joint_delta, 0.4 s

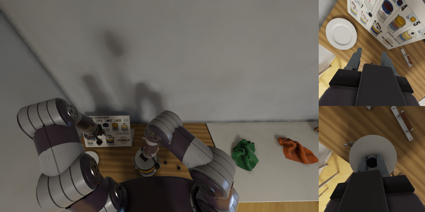R joints -48 25 40 106 -1 -9 1, 310 90 208, 20 23 -95, 75 -67 0, 31. L joints 31 12 34 105 0 12 0, 405 399 313, 26 16 -95, 52 -86 0, 59. Torso joints 898. Base. Camera 24 1 958, 72 -1 -70, -2 -100 0

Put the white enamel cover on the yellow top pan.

R501536515475501473498469 L500501500499500500500500 B500500500
